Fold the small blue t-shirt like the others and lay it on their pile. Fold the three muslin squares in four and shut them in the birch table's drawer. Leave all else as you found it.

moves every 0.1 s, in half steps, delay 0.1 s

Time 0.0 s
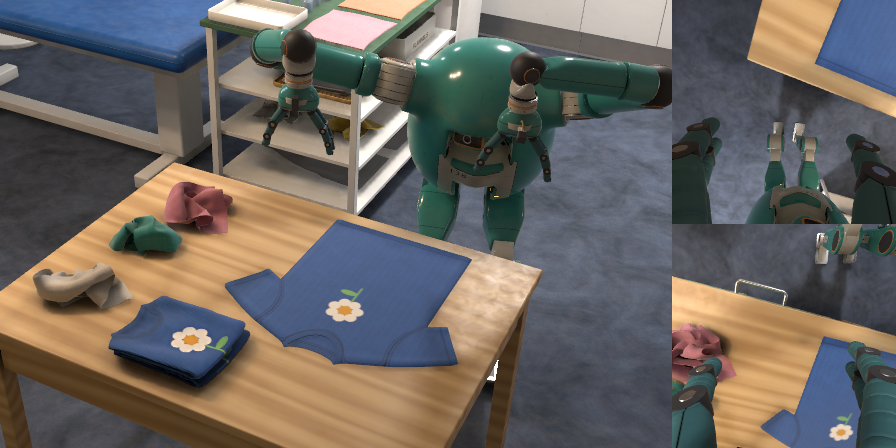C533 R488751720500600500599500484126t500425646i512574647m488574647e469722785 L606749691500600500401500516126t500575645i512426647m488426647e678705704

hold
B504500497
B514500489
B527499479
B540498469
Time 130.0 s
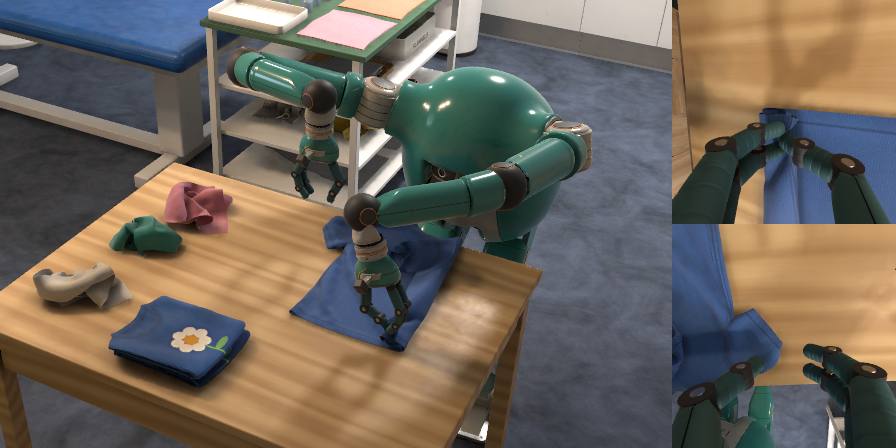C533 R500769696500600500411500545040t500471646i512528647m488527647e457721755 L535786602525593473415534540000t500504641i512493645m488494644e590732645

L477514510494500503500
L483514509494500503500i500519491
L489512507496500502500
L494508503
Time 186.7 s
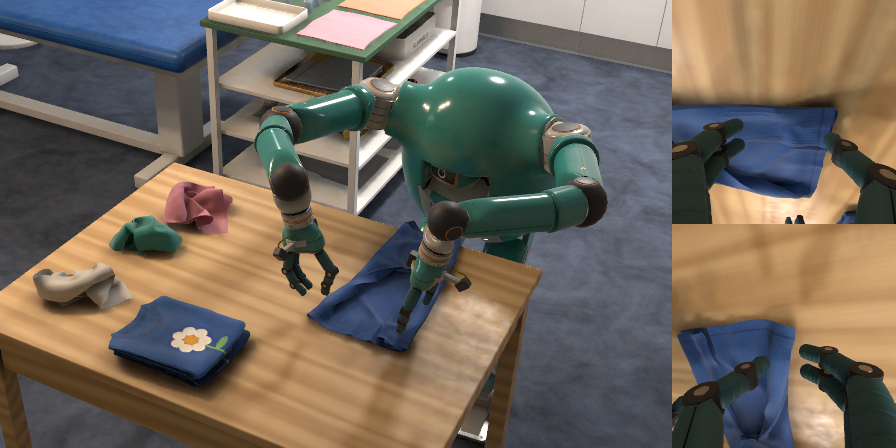C533 R499780624527595486420530552030t500477645i512523646m488524646e477735705 L547782607481597513455503411083t500550646i512450647m488450647e627732629

R498524502492508479500 L498520500
R500524500495504488500 L498520500
R502524498 L500522502
R506526497 L500522502
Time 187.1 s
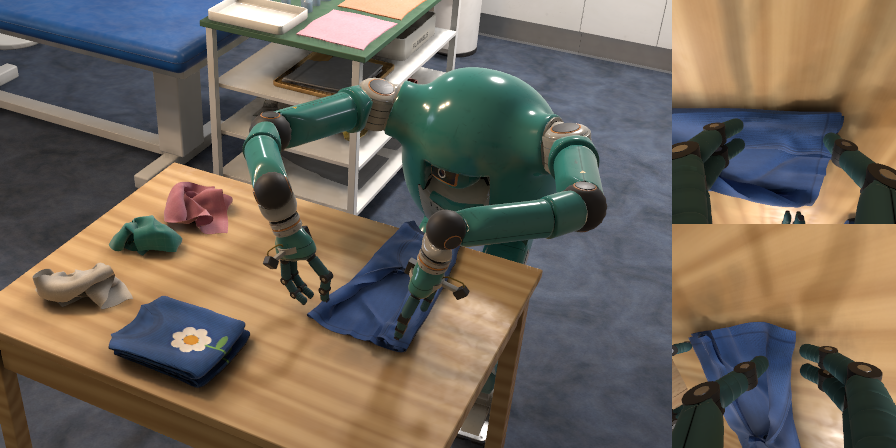C533 R499785624536591481426540554032t500475645i512524647m488524647e474740708 L547786608480597514455503411083t500550646i512450647m488450647e627734629

R506522497 L500518498
R504516498 L500514498
L500508500
R500502500
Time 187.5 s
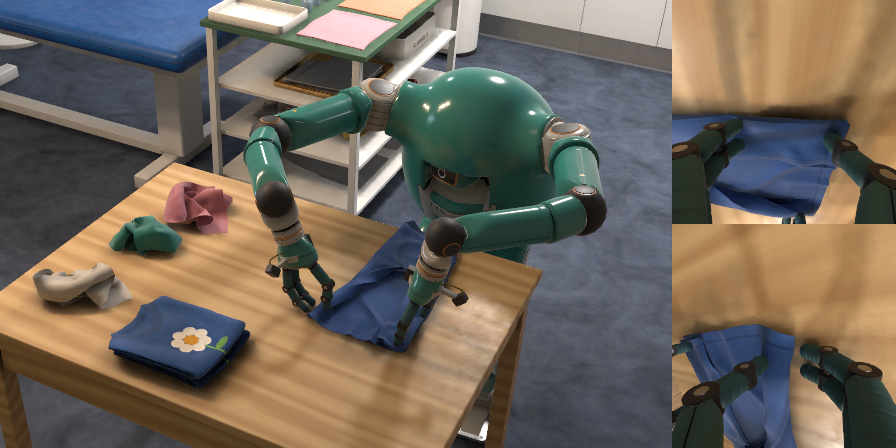C533 R500789623536591482426540554032t500475645i512524647m488524647e474742708 L547789607480597514455503411083t500550646i512450647m488450647e627736629

hold
L500500500
Li500500499m500500499
L500502500
hold
L498504500
L498506500
hold
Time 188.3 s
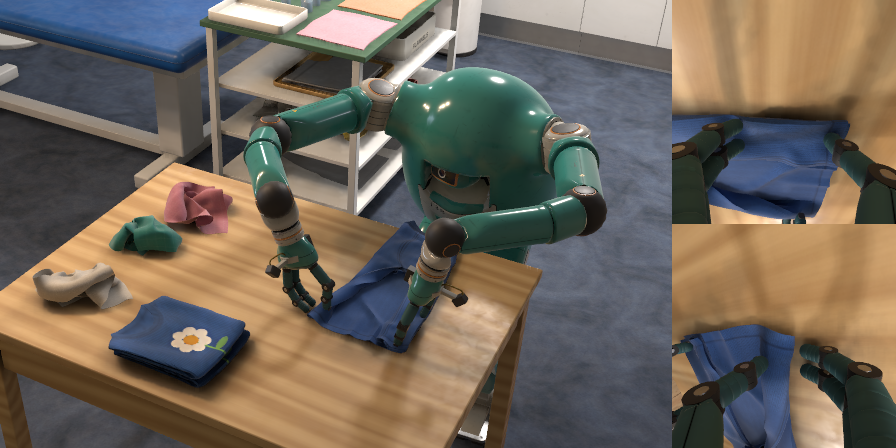C533 R500789623536591481426540554032t500475645i512524647m488524647e474742708 L546790608480597514455503411083t500551646i512450646m488451646e627736629

Lt500501500i500500501
L500504502
hold
L500504500
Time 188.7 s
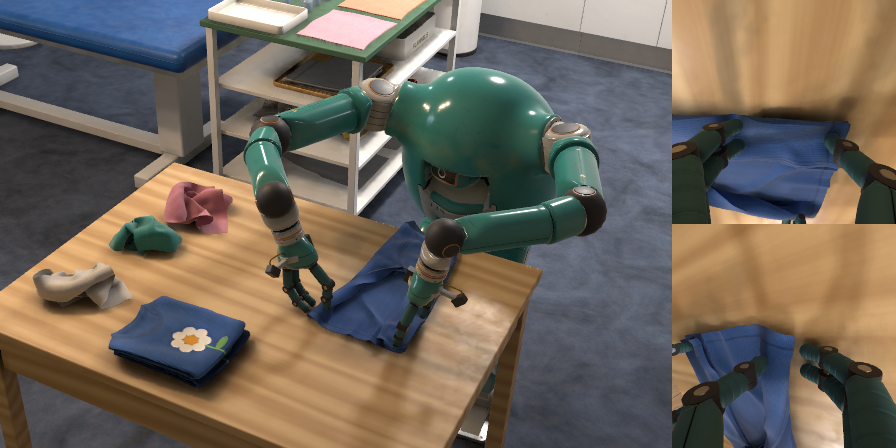C533 R500789623536591481426540554032t500475645i512524647m488524647e474742708 L547790608480597513455503411084t500551646i512450647m488451646e627736629

hold
Lt500501499
Li500501500
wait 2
Ri500499500 L500504500
R502502498t500505499i500496499m500496499 Lt500500501
R504502498t500503500i500496500m500496500 L500506500
R504502498t500506499i500495499m500495499
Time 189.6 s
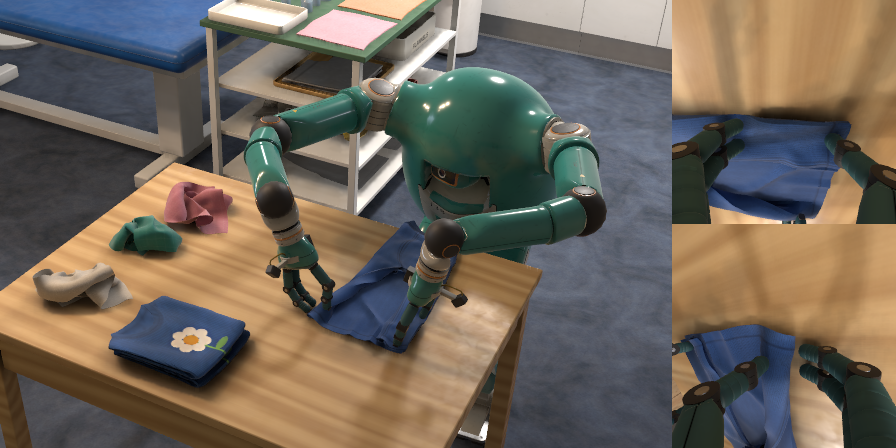C533 R500789623536591481426540554027t500478645i512522646m488522646e474742707 L547790608480597513455503411084t500551645i512450647m488451646e627736629

R504502498t500515495i500488497m500488497 L500504500
R504502498500500498500t500504500i500496500m500496500
R502502498t500501502i500498501m500498501
R502502498t500502500i500498500m500498500
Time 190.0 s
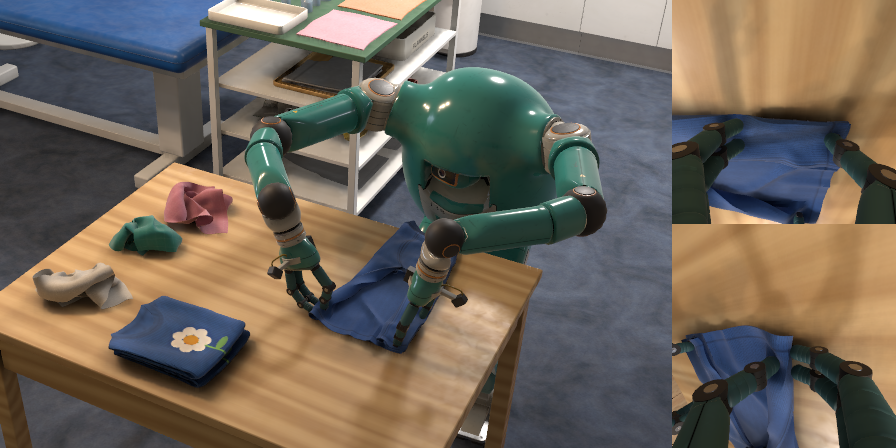C533 R501789623537591481426541554014t500485644i512515646m488516646e474742707 L547790608480597513455503411084t500551646i512450647m488451646e627736629

Rt500516493i500487495m500487495 L500506500
R504502498t500526486i500479491m500479491
Rt500522488i500481492m500481492
hold
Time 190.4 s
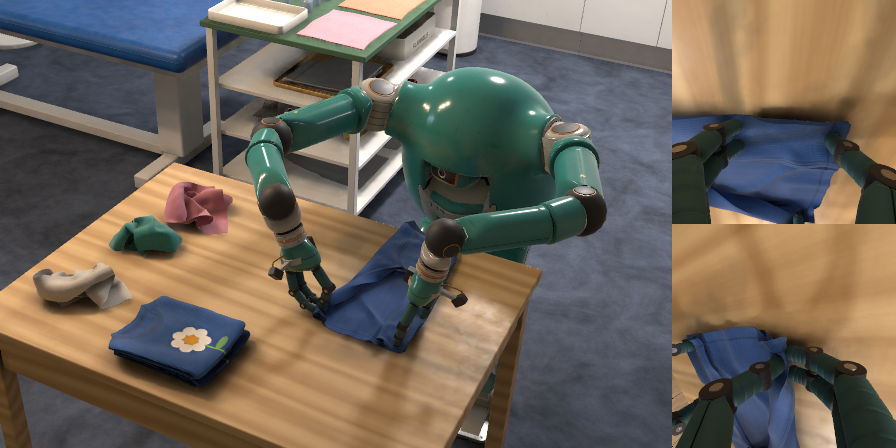C533 R501790622537591481426541554000t500493642i512508644m488510644e474742707 L547790608480597513455503411084t500551646i512450647m488451646e627736629

Rt500520488i500483492m500482492
R502500498t500521488
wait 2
Ri500483492 Li500499500
Rm500481491 Li500499500
Li500500499
Li500501500
Ri500482491 Li500501500
Rt500522487 Li500500501
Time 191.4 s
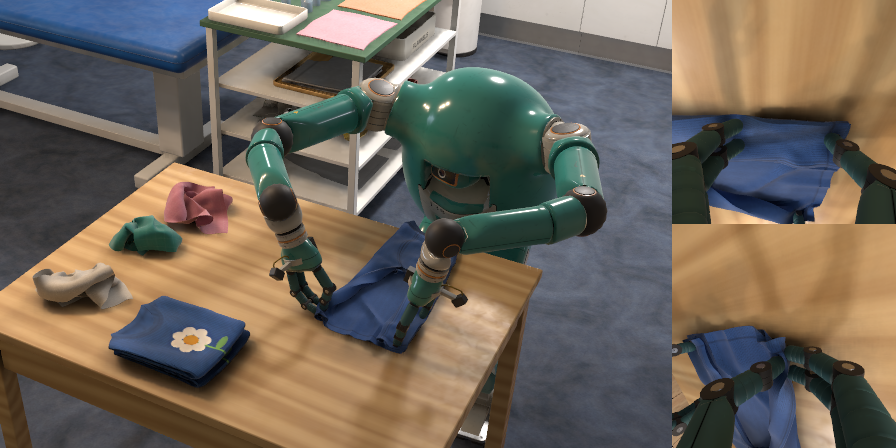C533 R502789622537591481426541554000t500493642i512508644m488509645e475742706 L547790608480597513455503411084t500551646i512450647m488451646e627736629

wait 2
R502494498503498506500
R506488497503496514500
R511482493504494522500
R513480491506492528500
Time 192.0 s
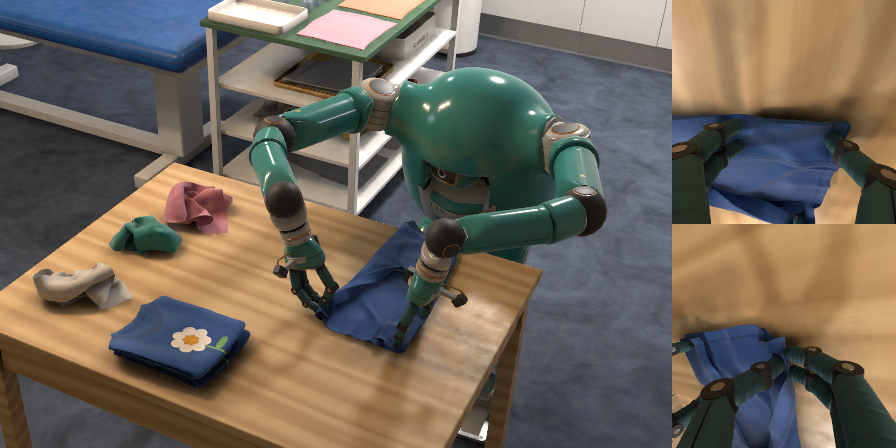C533 R503787622529594484421533552000t500493642i512508644m488510645e477739704 L547790608480597513455503411084t500551646i512450647m488451646e627736629

R517484489509492529500
R521492488509492531500
R523498486509492531500
R525500486509492529500
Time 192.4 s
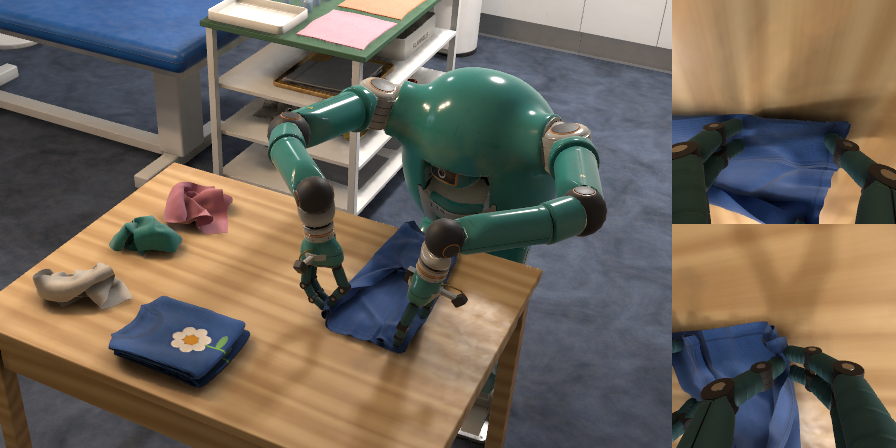C533 R507785619508599491413511548000t500493642i512508644m488510645e487734696 L547790608480597513455503411084t500551646i512450647m488451646e627736629

R523500486508494527500 Li500500499
R521502486508496527500
R519510488508498523500
R517516491508500519500
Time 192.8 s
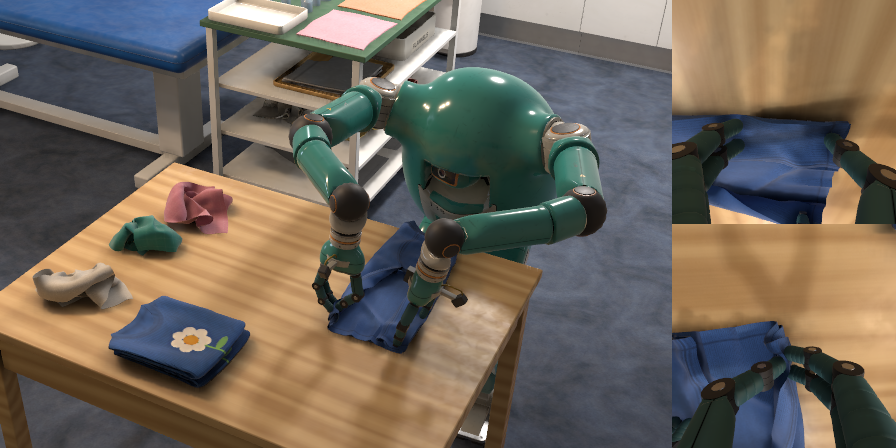C533 R511786617489599498411491545000t500494642i512508644m488510645e499732690 L547790608480597513455503411084t500551646i512450646m488451646e627736629

R511518493505500516500m500480490
R509514493503500512500 Li500501501
R504508496
R502504498
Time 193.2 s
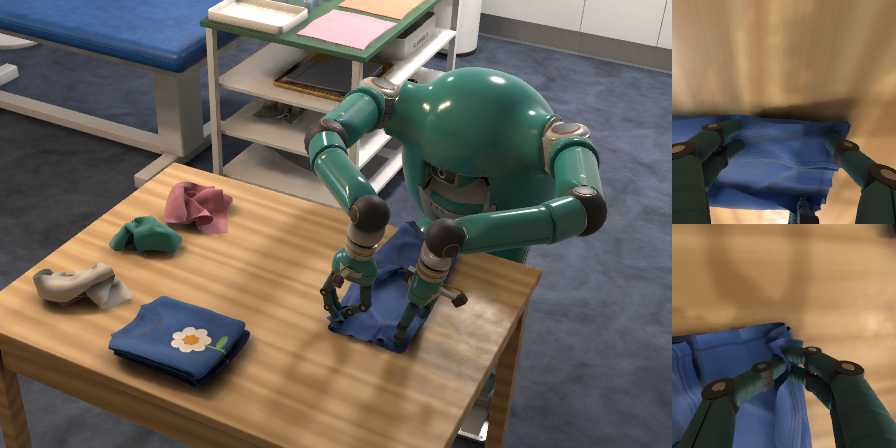C533 R513789616481598501412482545000t500494642i512508644m488510645e504733687 L547790608480597513455502411084t500551646i512450646m488451646e627736629

hold
R500502500
hold
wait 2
R496502500500500496500
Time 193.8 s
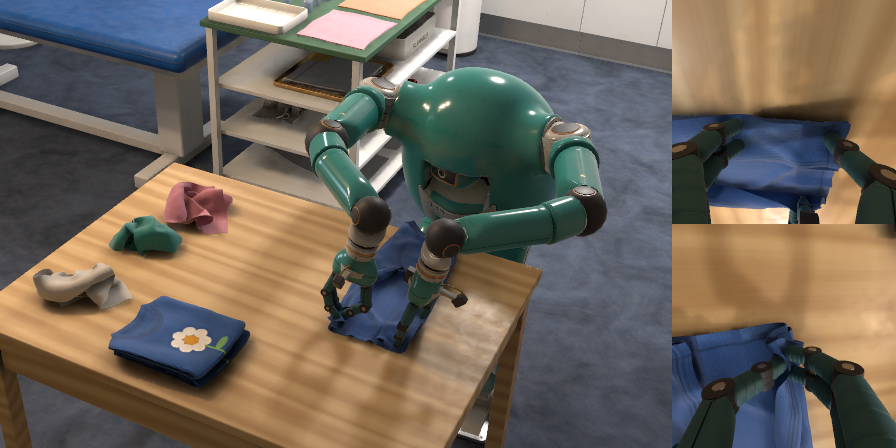C533 R513789616480598500413482545000t500494642i512508644m488510645e505733687 L547790608480597513455503411084t500551646i512450647m488451646e627736629

R492502503499500490500
R488502505499500486500
R486502505498500482500
R488502503499500484500
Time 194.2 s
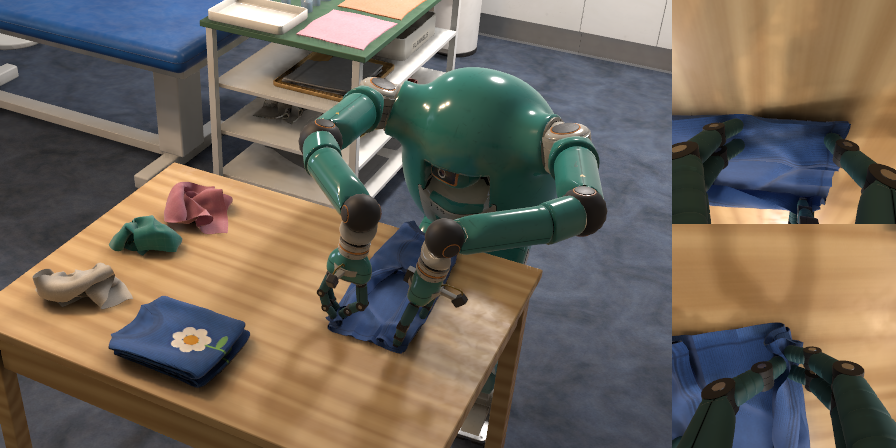C533 R511789617490599499411491545000t500494642i512508644m488510645e500734689 L547790608480597513455503411084t500551646i512450647m488451646e627736629

R490502503499500488500
hold
R498502500500500498500
Lt500500499
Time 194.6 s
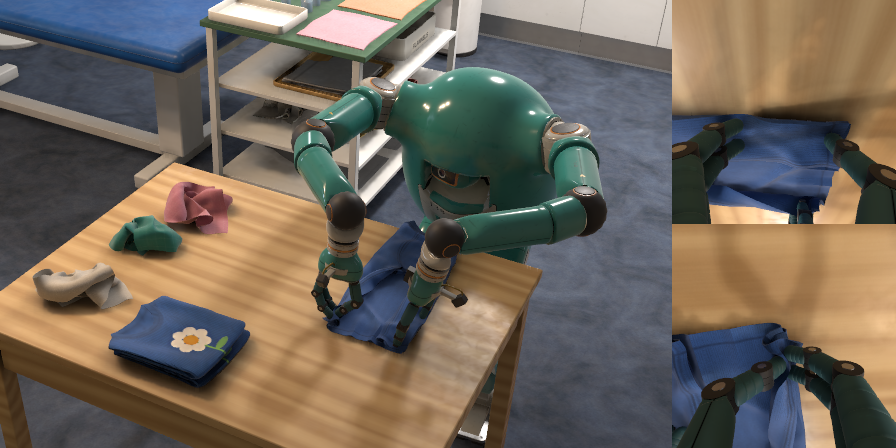C533 R510789617495600499411496545000t500494642i512508644m488510645e497734690 L547790608480597513455503411084t500551645i512450647m488451646e627736629

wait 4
R500504498 Lt500500501
hold
hold
Lt500500501
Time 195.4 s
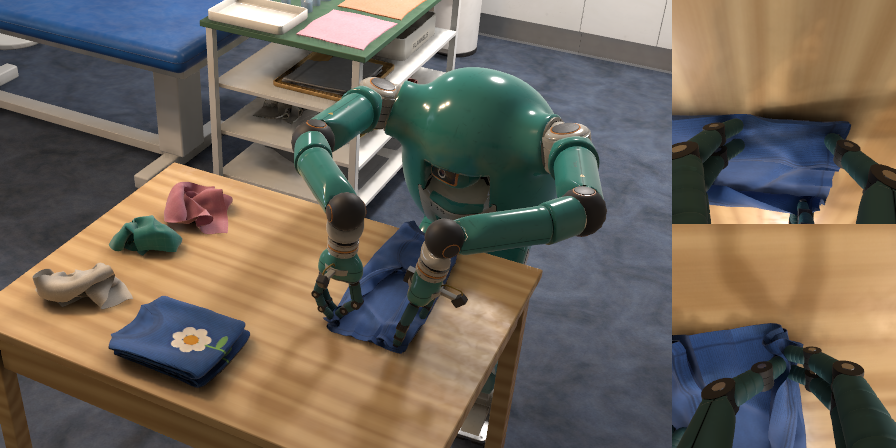C533 R510790617495600499411496545000t500494642i512508644m488510645e497734690 L547790608480597513455503411084t500551646i512450647m488451646e627736629

hold
hold
R498504500
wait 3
R500504500
Rt500519490i500484493m500482492
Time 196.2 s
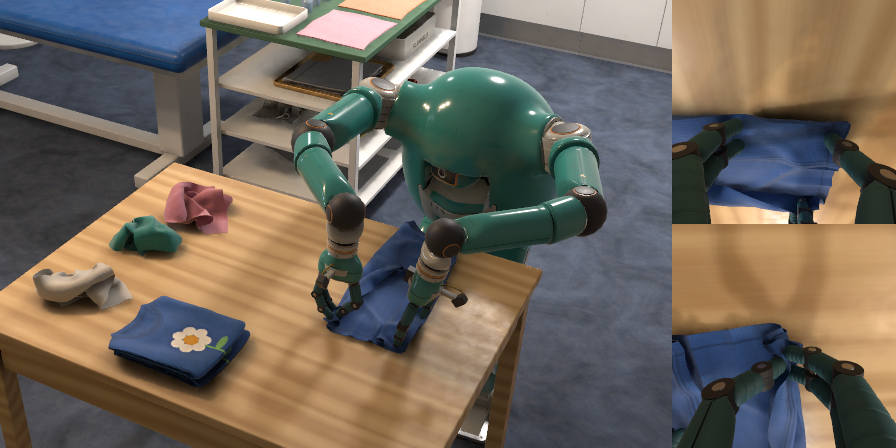C533 R510790617495600499411496545000t500494642i512508644m488510645e497735690 L547790608480597513455503411084t500551646i512450647m488451646e627736629

R500500498t500508496i500493497m500491496
R500500498t500493502i500505501m500503500
R500502498t500489503i500509502m500507501 Lt500500499
R500504500t500488503i500510502m500509502
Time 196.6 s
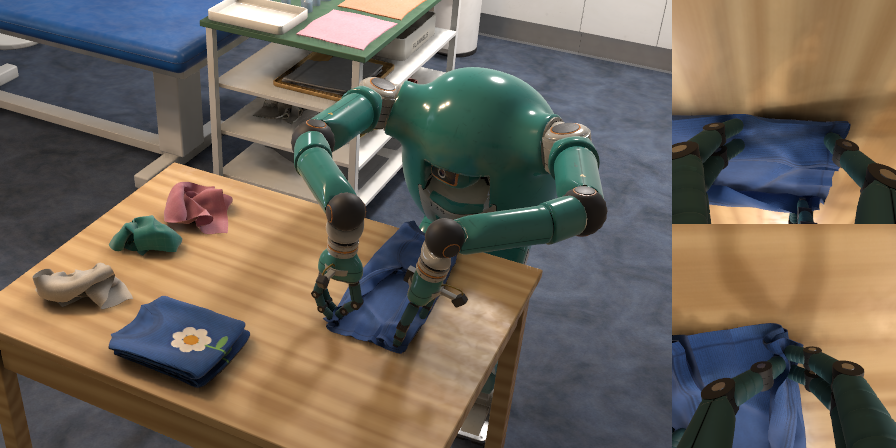C533 R510790617495600499411496545003t500490643i512510645m488510645e497735690 L547790608480597513455503411084t500551646i512450647m488451646e627736629

R500504500i500506501m500506501
Rt500497501m500502501
R498504498
Rt500501500
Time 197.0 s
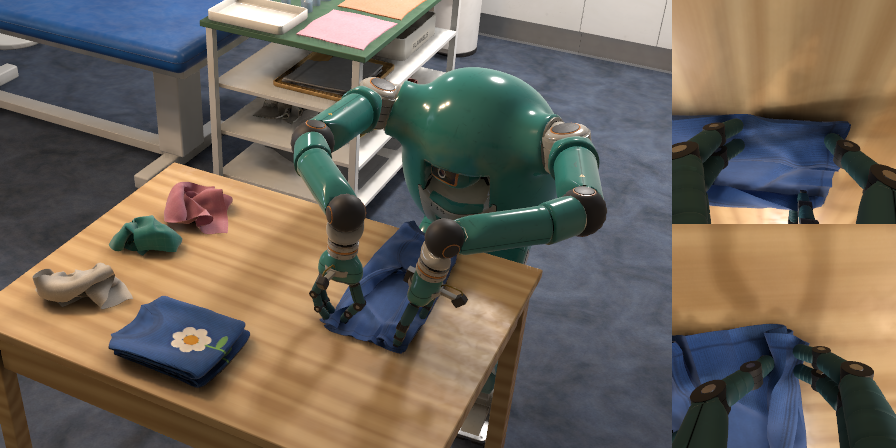C533 R510790617495600499411496545019t500481646i512517646m488517647e497735690 L547790608480597513455503411084t500551645i512450647m488451646e627736629

R500502500 Lt500500501
hold
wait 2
R500496500t500499500m500501500 L500498500
R500488500t500497500i500502500m500503500 L500492500
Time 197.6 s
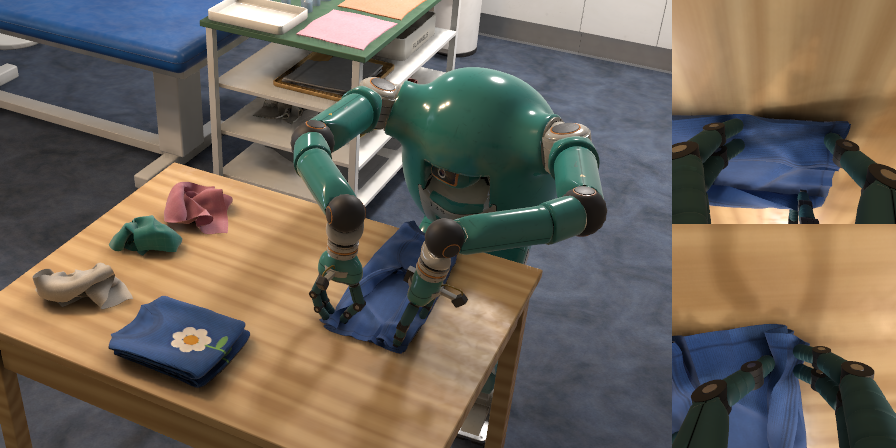C533 R510791617495600499411496545018t500482646i512517646m488517647e497735690 L547790608480597513455503411084t500551646i512450647m488451646e627736629

R500476500 L498482500
R500470500t500496500i500504500m500504500 L498474502
R500470500 L500472502i500499500
R500472500500502500500t500497500i500504500m500504500 L502474500i500500499m500501500
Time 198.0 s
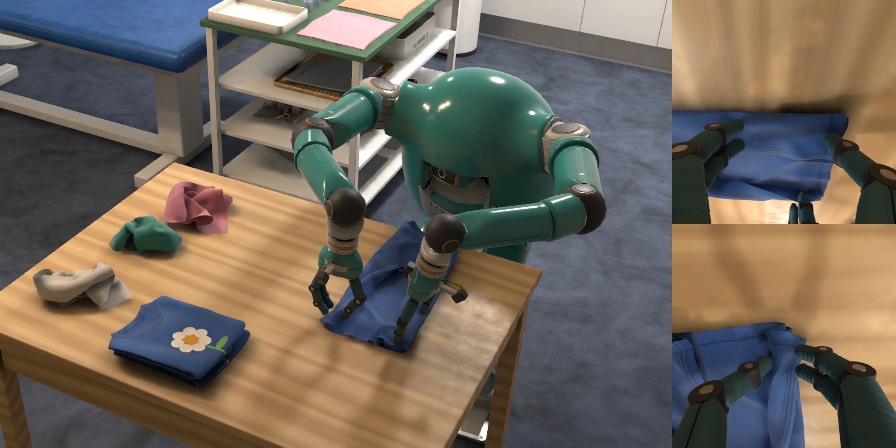C533 R510786617495600499411496545025t500478646i512520646m488521647e498732690 L546786608480597514455503411084t500551646i512451647m488451646e627734629

R500476502500512498500t500497500i500503500 L502476500500500498500t500495500i500503500m500504500
R500478502500524496500t500497500i500504500m500504500 L500478500t500497500m500502500
R498478504499530494500t500497500 L500478502498500498500t500492499i500507500m500507500
R499478508499530494500t500497500i500504500m500503500 L504478504t500499500i500502500m500502500
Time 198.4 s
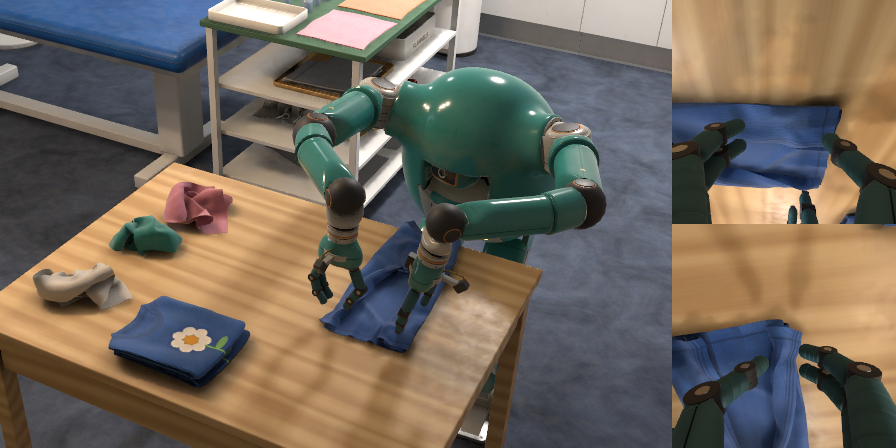C533 R510781617497600499415498553032t500475646i512524646m488524647e498730690 L547781608481597513455503411079t500548646i512452647m488453646e626732629

R499480512500530496500t500497500m500503500 L506480505498500498500t500496500i500504500m500505500
R501480512500532496500t500496500i500503500m500503500 L507482507498500498500t500488499i500510499m500511499
R503482514499532494500t500496500i500503500m500504500 L507482509498500498500t500501500i500502500m500502500
R502482518499532494500i500503500 L509480509498500498500t500502500
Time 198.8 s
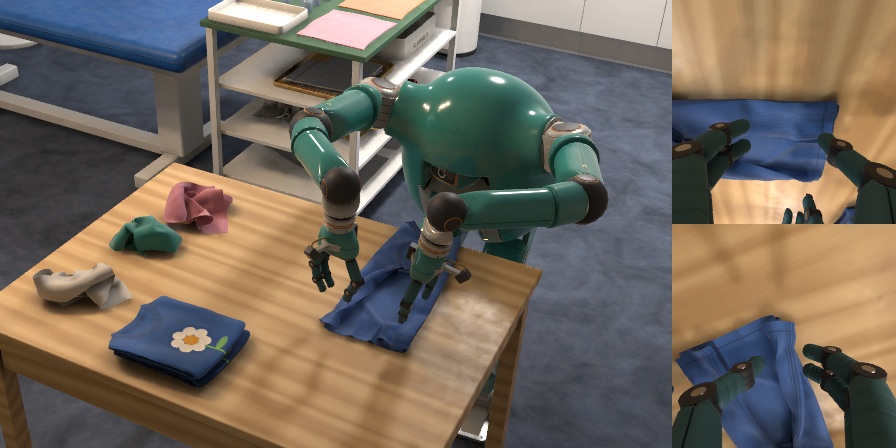C533 R510776620500600499432501573041t500470646i512528647m488528647e495728693 L548777609482598511455502411061t500539645i512461646m488462646e628729630

R502482520499530494500t500497500i500504500m500504500 L509482511498500498500
R502482522499530494500t500497500i500504500 L509484511498500498500t500499500i500501500m500500501
R502486524499532494500t500496500i500504500m500504500 L511484511i500501500m500501500
R502486524500532496500i500503500 L511484513498500498500t500497500i500503500m500503500
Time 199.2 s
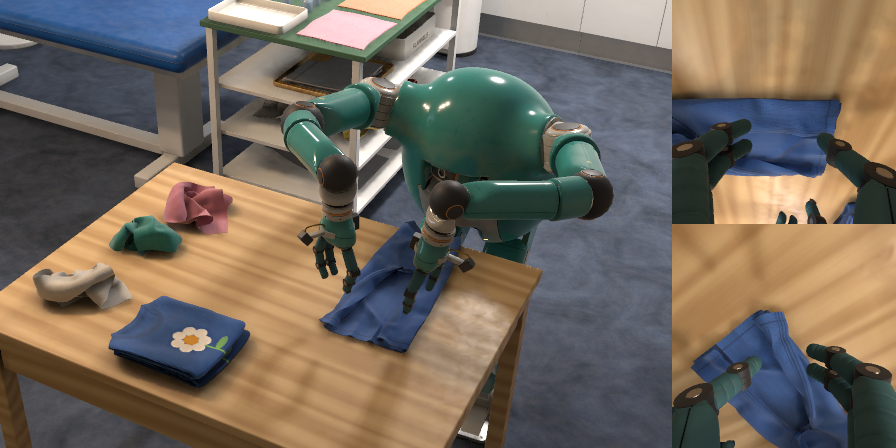C533 R510772624504600498451504587048t500467646i512532647m488532647e489726697 L550773612483598510455501411067t500543645i512459646m488459647e630727630

R502488526502530496500t500496500i500504500m500504500 L513486515t500493500i500505500m500505500
R502488528501530494500i500504500m500504500 L513488515498500498500t500497500i500502500m500502500
R502492524499524494500t500497500 L511492511t500493499i500506499m500506499
R502496518500518496500i500502500 L509494509500500498500t500501500i500499500m500499500
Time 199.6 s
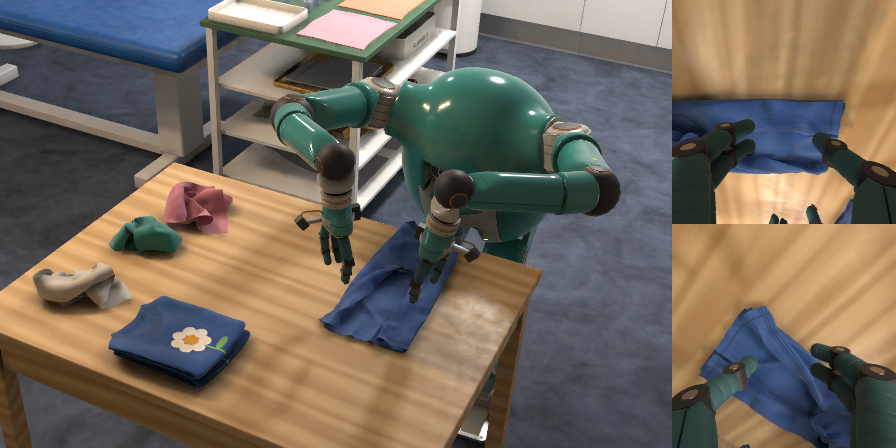C533 R511770629507600497470505595056t500463646i512536646m488536647e485725700 L552770614484598508455500411059t500538646i512462647m488462647e632725630

Li500499500m500499500
R500500502t500499500
hold
hold
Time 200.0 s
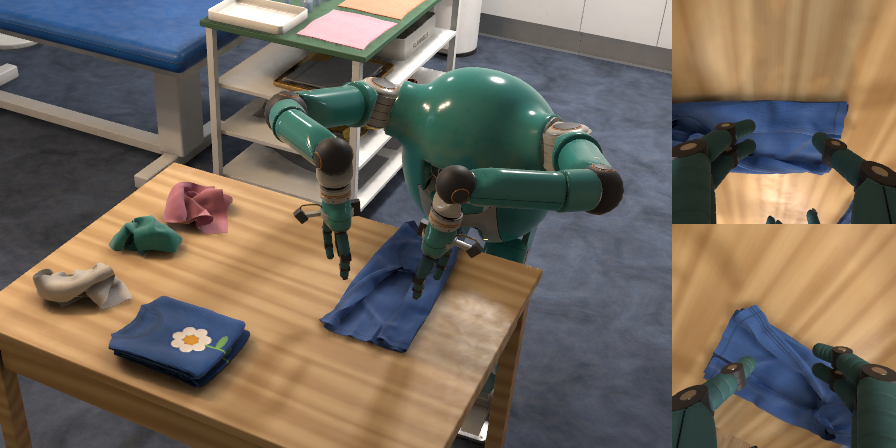C533 R511769631508600496477506597059t500461646i512537646m488537647e483724703 L554769615485599508455501411059t500539645i512462646m488463646e633725630

hold
hold
R500498500
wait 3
B497500500
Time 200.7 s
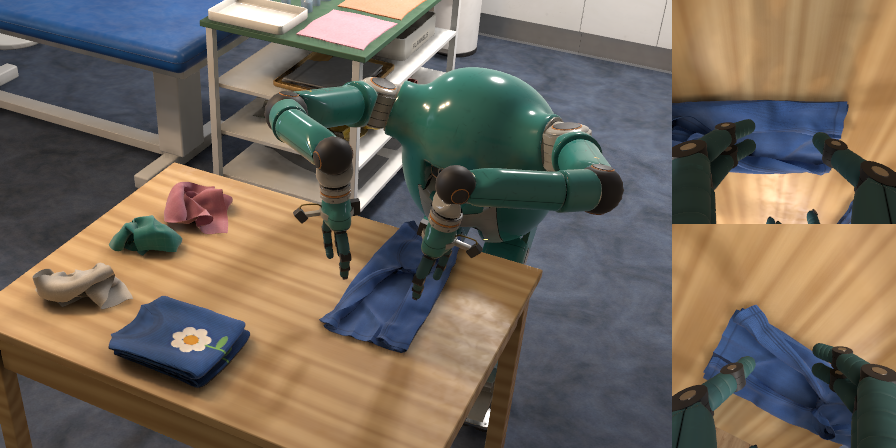C533 R511769631508600496477506597059t500461646i512537646m488537647e483724702 L554769615485599508455501411059t500539645i512462646m488463646e633725630

B488500500
B474500499
B461500499
B450500499
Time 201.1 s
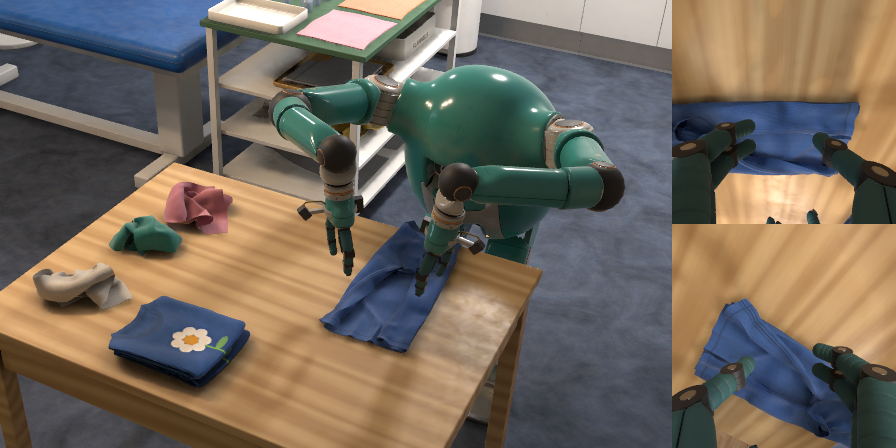C533 R514769637508600496478505597059t500461646i512537646m488537647e485724707 L556770621485598509455501411059t500539645i512462646m488463646e635725635

B443500499
B438500498
B437501498
B439501498
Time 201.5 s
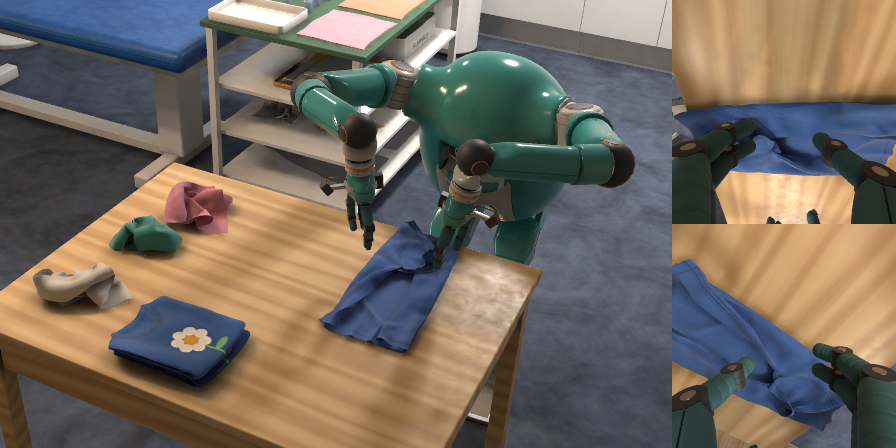C533 R526769664508600496478506597059t500461646i512537646m488537647e499724735 L569769648485599508454501411059t500539645i512462646m488463646e649725662

B445500499
B454500499
B464500499
B476500499
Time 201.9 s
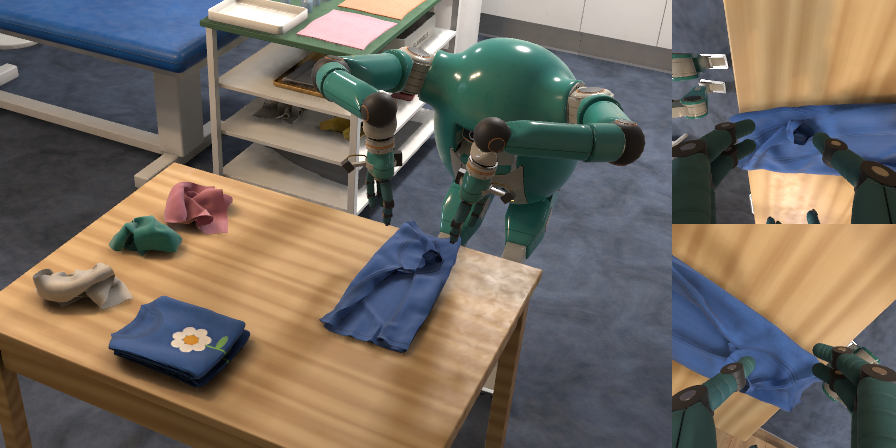C533 R536768683508600496478506597059t500461646i512538646m488537647e508724754 L578769666485599508454500411059t500539645i512462646m488463646e658725680

B490500500
hold
R497504494
hold
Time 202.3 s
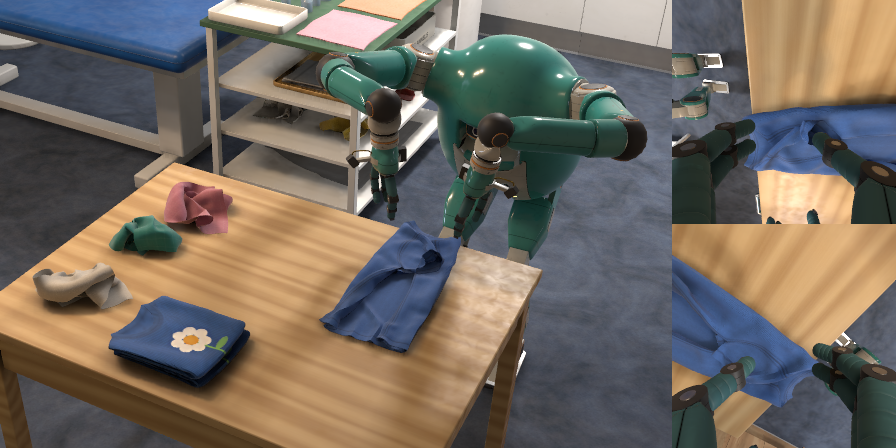C533 R536769684508600496478506597059t500461646i512538646m488537647e509724756 L579770668485599508454501411059t500539645i512462646m488463646e659725682

hold
hold
hold
R502504504496504500500 L501502506496500502500
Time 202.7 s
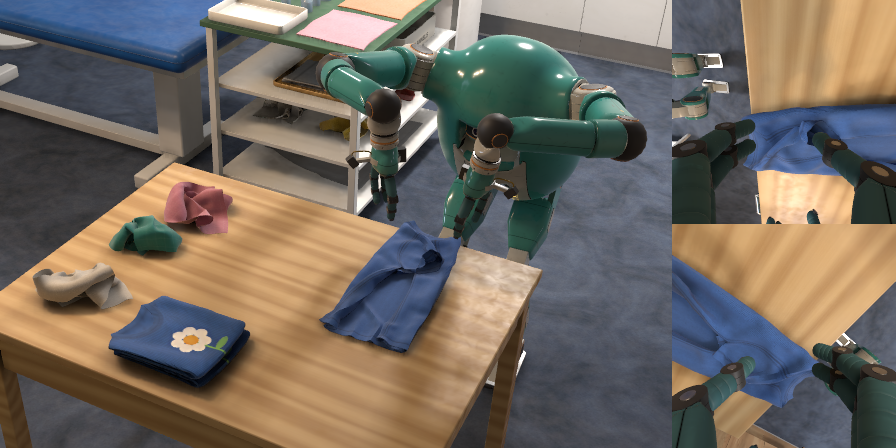C533 R537769684508600496478506597059t500461646i512538646m488537647e509724756 L579769668485599508454501411059t500539645i512462646m488463646e659725682

R509506511490510501500i500501500m500501500 L503504514490498503500t500501500i500499500m500499500
R512508519484514501500 L506508520482498506500
R516510525480518504500t500499500 L504510526479498508500
R518512527478520504500 L504512528479498508500
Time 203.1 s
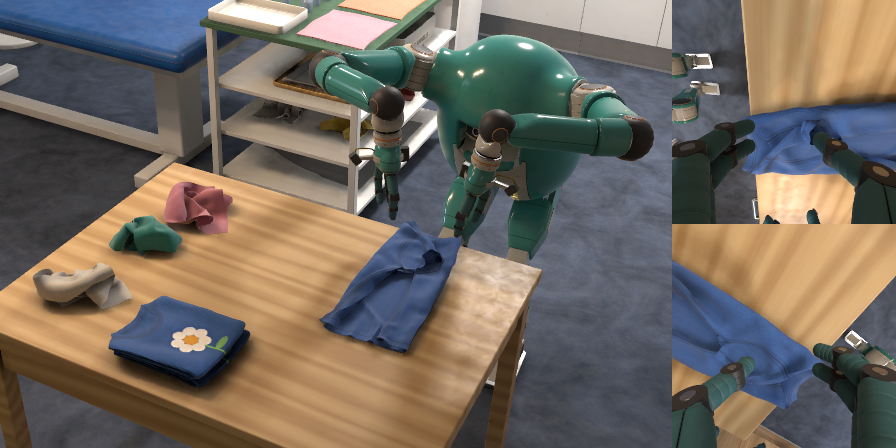C533 R539770688505599484488516598060t500461646i512538646m488538647e503724762 L580771672481598497455489411061t500539645i512462646m488462646e664724682

R520512526478520502500 L506510528479498508500
R518512527478520502500 L506510528479498508500
R518512527478520502500t500499500i500501500m500502500 L505512530479498508500t500501500i500499500m500499500
R518512527478520502500 L504512528479498508500
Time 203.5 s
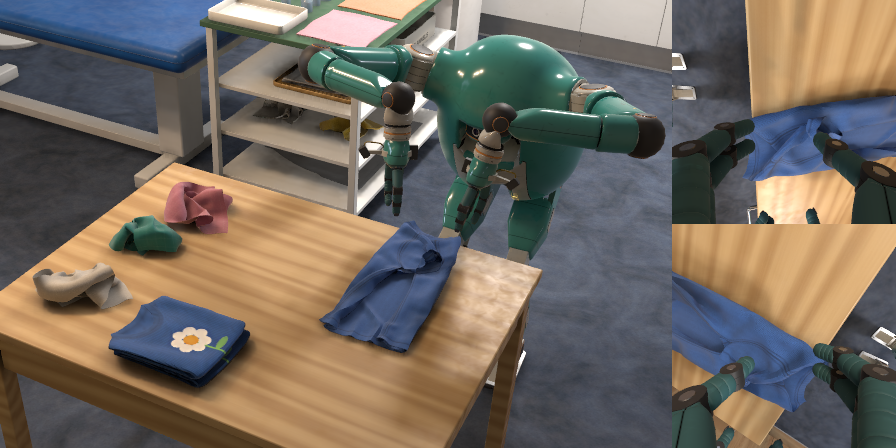C533 R543773693499595468502532595061t500460646i512538646m488538647e498724770 L581773678476595480458471414061t500540645i512462646m488462646e669723683

R518514527478520502500t500499500i500502500 L504512528477498508500t500501500m500498500
R520514526478520504500i500501500 L506512528477498508500t500501500i500499500
R520512526478520504500t500499500i500501500 L506514528479498508500t500501500
R518512527478520502500 L506514526479498508500
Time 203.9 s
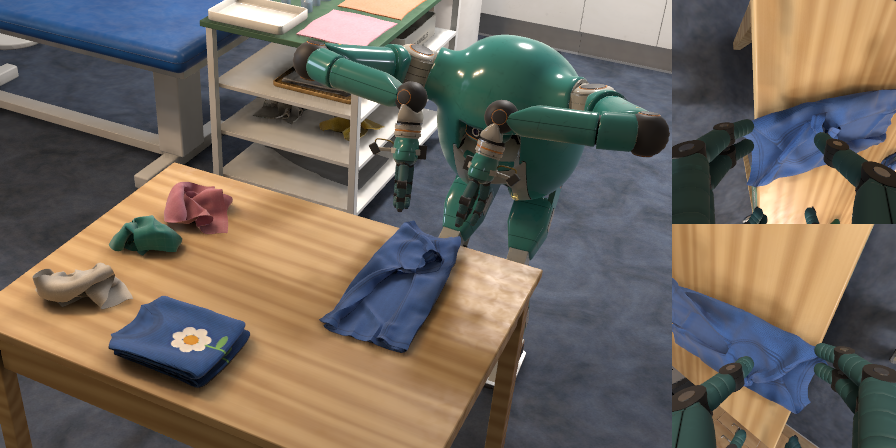C533 R547775698491588453515548586063t500459646i512539646m488540647e495724773 L582776683470589464462455420063t500541645i512461646m488460646e671722683

R518514527480520502500i500501500m500501500 L504514528479498508500t500501500i500499500
R518514525480520504500 L504512528479498508500e482496502
R520514524478520504500t500499500 L504512528477498508500t500501500i500499500m500499500e476498500
R520514526478520504500 L506512528477498508500e470500501
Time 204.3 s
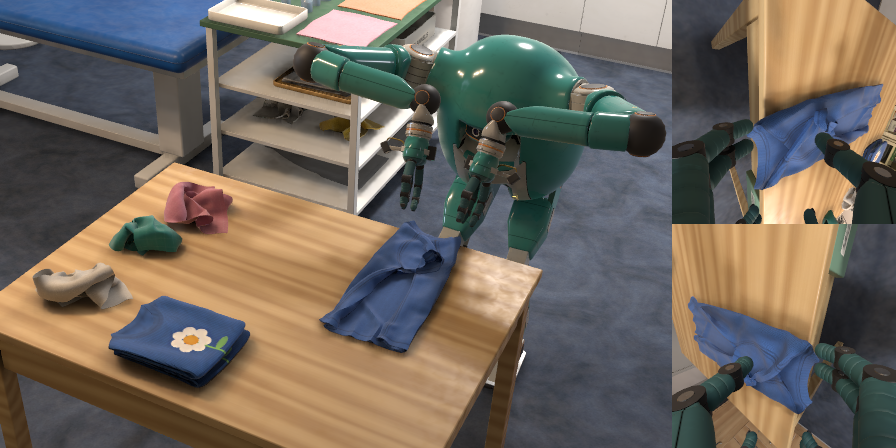C533 R551778704481579441525562574064t500459646i512540646m488540647e496725771 L582778689466579449466439428064t500541645i512460646m488460646e667722683

R518514525478520502500 L506514526479498508500
R516512519482516502500e518506472 L504510522482498506500
R511508513488512501500e520500476 L501508516488498503500
R507502507e509500487 L501504508
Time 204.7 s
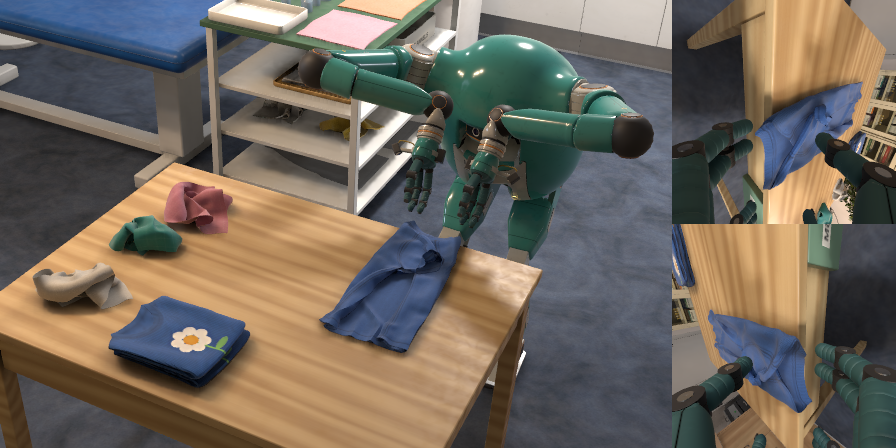C533 R554780708472570434533571562065t500458646i512540646m488540647e500726766 L583780693463570439470429436065t500542645i512460646m488459646e661723683

R502500502498502500500e504500496 L500502502498500500500
Re500500500 L500500500
hold
hold
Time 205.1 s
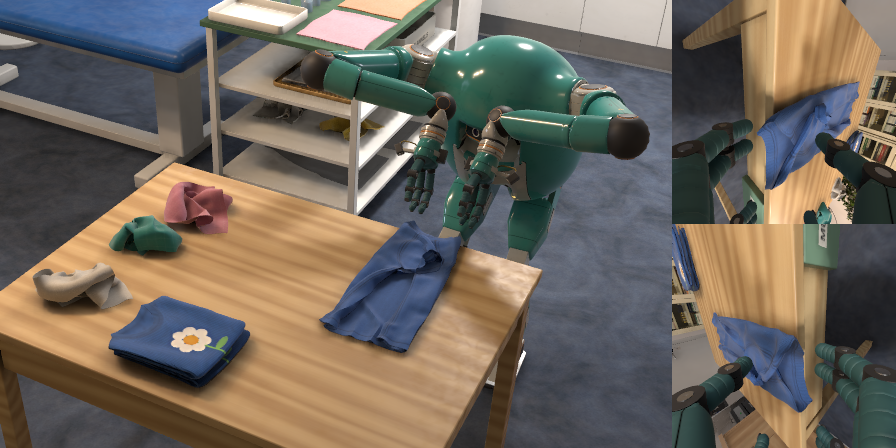C533 R554780708472569434533572561065t500458646i512540646m488540647e500727765 L583781693463570438470428437065t500542645i512460646m488459646e660724683

hold
hold
R500508500 L498508500
R500518500 L496516500
R502528496 L492526501
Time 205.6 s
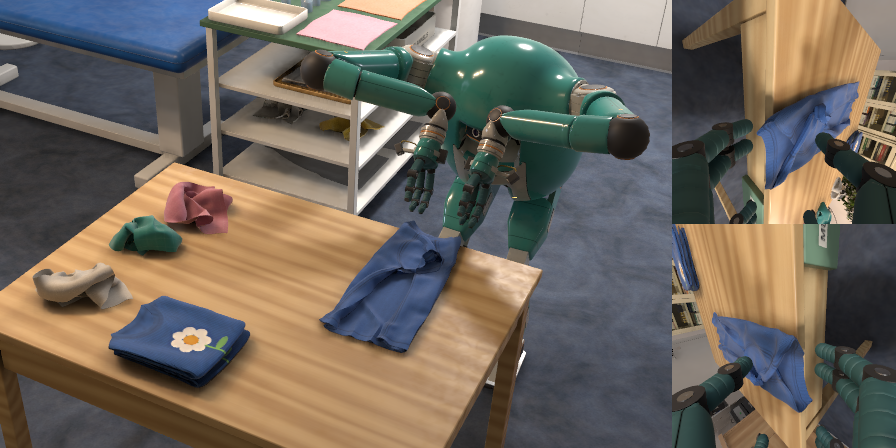C533 R554781708472569434533572561065t500458646i512540646m488540647e500728765 L583781693463570438470428437065t500542645i512460646m488459646e660725682

R501534492 L488534499
R499536492500500502500 L488536497
R497534490 L489534493498500502500e488516497
R497532486 L489532491e490516497
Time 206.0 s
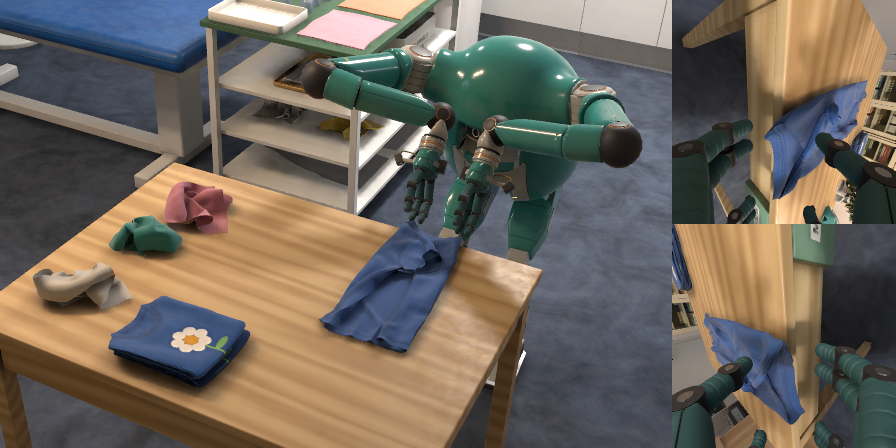C533 R554788706471569434533572561065t500458646i512540646m488540647e501733762 L581788693463570438470428437065t500542645i512460646m488459646e656729681

R496530482 L487530487500500500500
R495524484 L489526487
R495518488 L493518491
R497508494 L496506494
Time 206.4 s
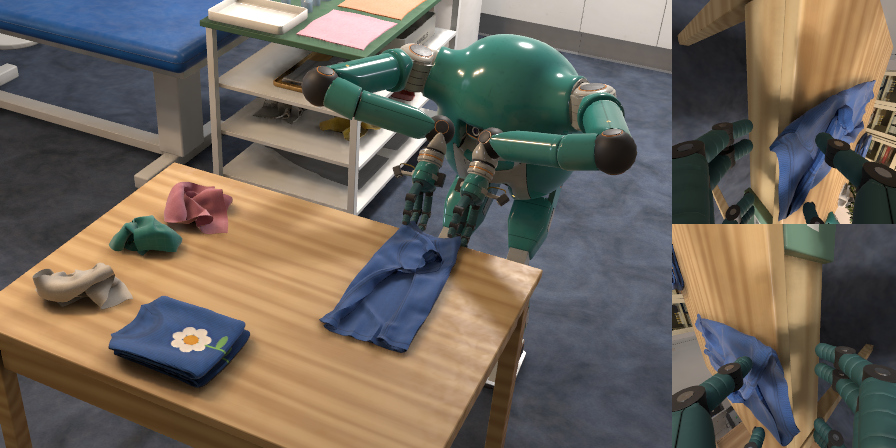C533 R553794703471569434533572561065t500458646i512540646m488540647e501736761 L578794690463569438470428437065t500542645i512460646m488459646e655733681

hold
hold
hold
L500502500
R500504500 L500506500
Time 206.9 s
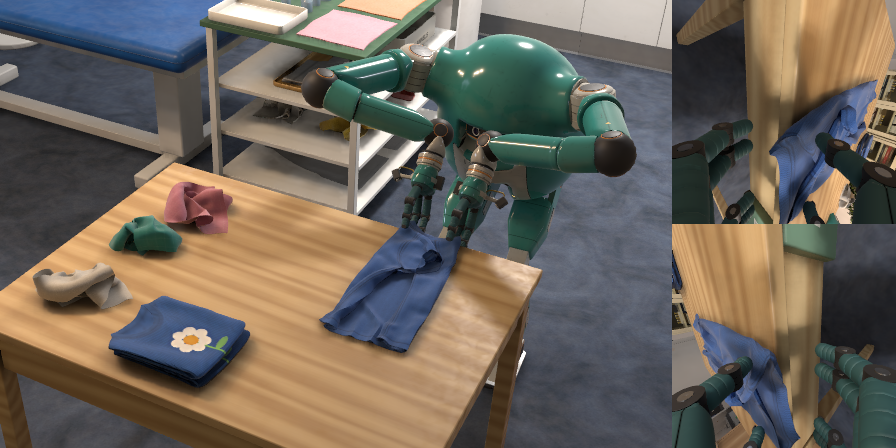C533 R553795703471569434533572561065t500458646i512540646m488540647e501736761 L578795690463569438470428437065t500542645i512460646m488459646e655733681

R500506500 L500508502
R500508500 L500508502
R500508500500500498500 L502508500
R500508500 L502508500
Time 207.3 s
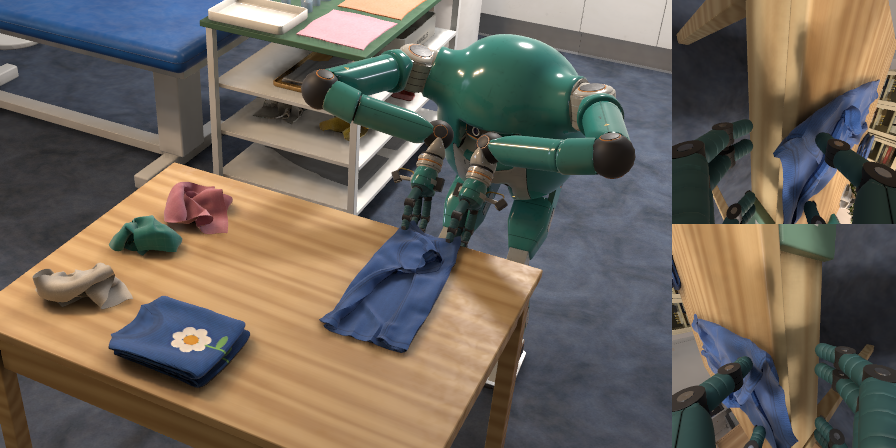C533 R553796703471569434533572561065t500458646i512540646m488540647e501738761 L578796690463569438470428437065t500542645i512460646m488459646e655734681

R500506498 L500508500
R500508500 L500508500
R500508500 L500506500
R500508500 L500506500
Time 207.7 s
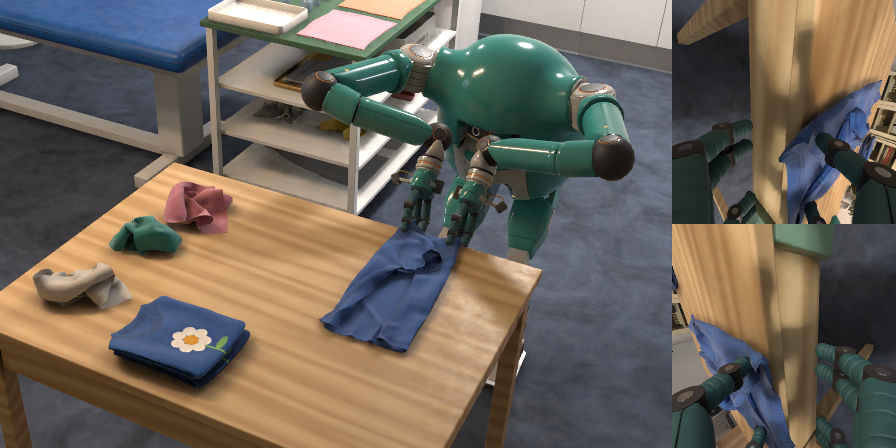C533 R553798703472569434533572561065t500458646i512540646m488540647e501739761 L578798690463569438470428437065t500542645i512460646m488459646e654735681

L500506500
hold
R500502500
R500500500
hold
